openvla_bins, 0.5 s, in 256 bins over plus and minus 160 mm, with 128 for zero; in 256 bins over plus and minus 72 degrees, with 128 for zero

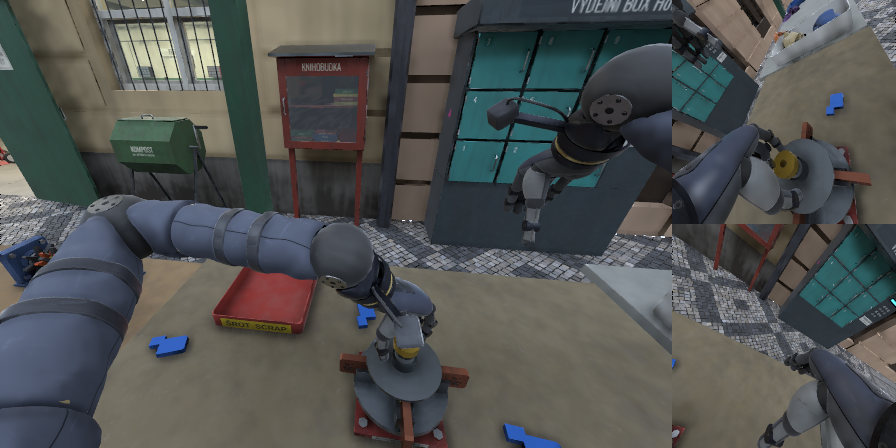R 304 -6 432, 0 88 48, 34 -45 82, 96, tips 15 -12 123, 21 106 124, 4 106 125, -13 107 122, -28 104 102. L 106 191 415, 0 88 48, -90 20 -37, 38, tips 15 -12 124, 16 -86 125, 6 -43 75, -10 -40 66, -22 -39 59. Base. Camera 1343, 0 -88 -48

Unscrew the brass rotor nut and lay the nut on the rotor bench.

128 128 128 128 128 128 255 128 128 128 128 128 128 128 128 128 128 128 128 128 128 128 133 127 130 128 128 128 80 128 123 127 128 131 128 128 128 127 128 128 128 128 128 128 128 128 128
